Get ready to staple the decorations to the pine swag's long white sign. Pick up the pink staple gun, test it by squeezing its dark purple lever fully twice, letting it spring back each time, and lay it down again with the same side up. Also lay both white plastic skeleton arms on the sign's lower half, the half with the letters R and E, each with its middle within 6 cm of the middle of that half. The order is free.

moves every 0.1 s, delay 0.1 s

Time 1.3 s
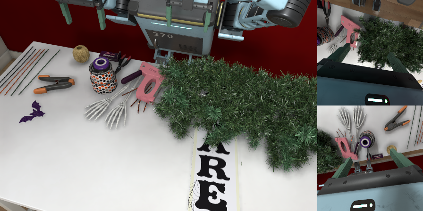C551 R440621434500600500403500526110e396603486 L522623433499600499597501474110e593598422

hold
R500497500 L500497500e493510490
R500489501e501490502 L500489501e484515482
R500481501e502482502 L500482501e487502489
R500478501e502479502 L500479500499500500500e496485499
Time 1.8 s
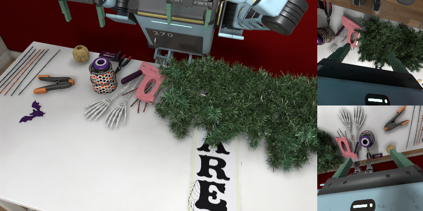C551 R440618434500600500403500526110e396601486 L522619433499600499597501474110e590602418

R501480500e502479502 L500480500e501480503
R500487499e501485501 L500487499e501486502
R499496498 L500496498501500500500
hold
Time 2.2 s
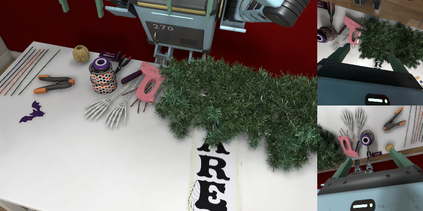C551 R440611434500600500403500526110e397593487 L522612433499600499597501474110e589595418

R500501500
hold
hold
L497504498501496500500
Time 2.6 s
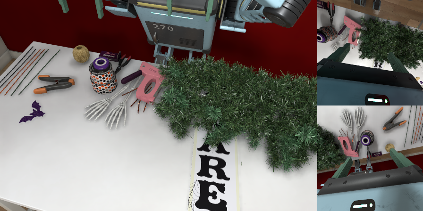C551 R440611434500600500403500526110e397593487 L522613433499600499597501474110e589595418

L494508496501491501493
L491512494501487501500
L489514492501484502489
L488516491502483502500
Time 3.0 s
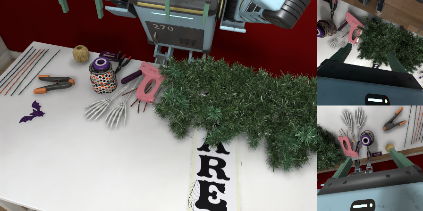C551 R440611434500600500403500526110e397593487 L519616431498600500599502488099e589596418

L488516491502483502496
L488516492501482502500e501502499
L488516492501482503496
L488516492502483503500
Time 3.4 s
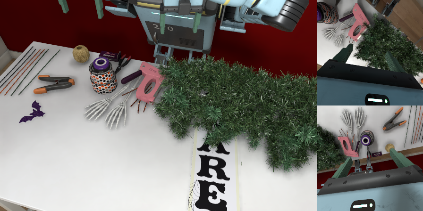C551 R440611434500600500403500526110e397593487 L514623427494600502599505515091e588598416

L488516491502483502495
L488516490501482502500
L488516491501482503496
L488516492502483503500
